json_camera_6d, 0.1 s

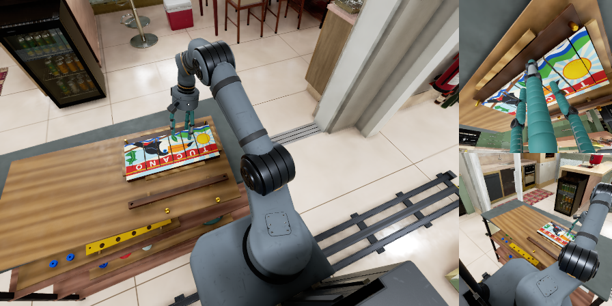R -201 -91 926, -20 72 67, 93 -8 36, 66. Base. Camera 767, 0 -57 -82
{"arm": {"position": [-0.201, -0.091, 0.926], "rotation": [-0.316, -0.691, 0.651, 0.928, -0.080, 0.365], "gripper": 0.066}, "base": [0.000, 0.000, 0.000]}

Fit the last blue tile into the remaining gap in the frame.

{"arm": {"position": [-0.202, -0.094, 0.923], "rotation": [-0.314, -0.687, 0.655, 0.928, -0.079, 0.363], "gripper": 0.066}, "base": [0.000, 0.000, 0.000]}
